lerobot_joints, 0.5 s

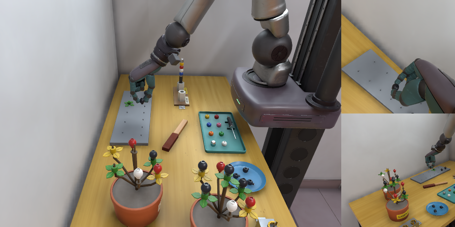R joints -6 20 -8 131 -54 -11 46, 461 30 89, 0 0 -100, 98 18 0, 3, tips 15 34 124, 15 61 125, 6 44 65, -10 41 58, -21 41 52. Torso joints 654. Camera 382 782 522, -2 -84 -54, -100 0 3
{"j1.pos": -6.3, "j2.pos": 19.6, "j3.pos": -8.2, "j4.pos": 130.6, "j5.pos": -54.3, "j6.pos": -11.5, "j7.pos": 46.2, "grip.pos": 3, "thumb_x.pos": 14.9, "thumb_y.pos": 34.1, "thumb_z.pos": 124.4, "index_x.pos": 15.5, "index_y.pos": 60.8, "index_z.pos": 125.3, "middle_x.pos": 6.3, "middle_y.pos": 43.9, "middle_z.pos": 65.2, "ring_x.pos": -9.7, "ring_y.pos": 40.8, "ring_z.pos": 57.9, "little_x.pos": -21.4, "little_y.pos": 40.6, "little_z.pos": 52.4, "t1.pos": 654.0}

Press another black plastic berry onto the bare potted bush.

{"j1.pos": -13.8, "j2.pos": 12.6, "j3.pos": 8.1, "j4.pos": 123.8, "j5.pos": -49.8, "j6.pos": 10.8, "j7.pos": 57.6, "grip.pos": 0, "thumb_x.pos": 16.1, "thumb_y.pos": 49.2, "thumb_z.pos": 119.6, "index_x.pos": 17.7, "index_y.pos": 47.0, "index_z.pos": 120.5, "middle_x.pos": 6.3, "middle_y.pos": 44.9, "middle_z.pos": 62.8, "ring_x.pos": -9.8, "ring_y.pos": 41.6, "ring_z.pos": 56.9, "little_x.pos": -21.4, "little_y.pos": 41.7, "little_z.pos": 51.2, "t1.pos": 654.0}
